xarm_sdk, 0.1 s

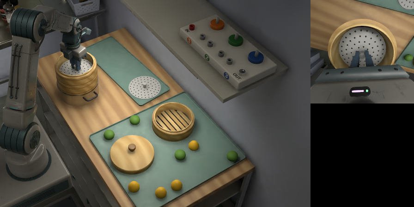R 412 330 160, 0 1 -100, 38 -93 -1, 16. Base. Camera -55 -1014 1442, 37 56 -74, 85 -53 2
arm.set_servo_cartesian([412.2, 329.9, 160.1, -179.5, -0.2, 22.3])
arm.set_gripper_position(125)
base.move(0.0, 0.0, 0.0)

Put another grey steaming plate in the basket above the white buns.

arm.set_servo_cartesian([412.2, 330.1, 160.0, -179.5, -0.2, 22.3])
arm.set_gripper_position(264)
